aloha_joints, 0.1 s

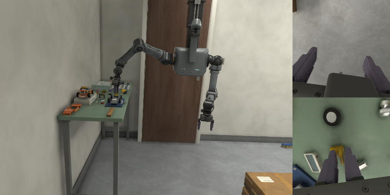R joints 123 44 108 98 49 12 61, 156 -718 884, 10 -5 -99, -90 42 -11, 18. L joints 6 -2 -18 87 -3 -94 21, 451 108 683, 0 0 -100, 0 -100 0, 94. Torso joints 387. Base. Camera 2021 -332 1325, -97 -4 -25, -6 100 5
[0.111, -0.040, -0.310, 1.524, -0.056, -1.642, 0.368, 1.00, 2.140, 0.761, 1.880, 1.715, 0.863, 0.203, 1.066, 0.19, 0.387, 0.000, 0.000, 0.000]

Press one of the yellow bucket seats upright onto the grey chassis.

[0.111, -0.040, -0.310, 1.524, -0.056, -1.642, 0.368, 1.00, 2.140, 0.763, 1.878, 1.715, 0.865, 0.203, 1.065, 0.00, 0.387, 0.000, 0.000, 0.000]
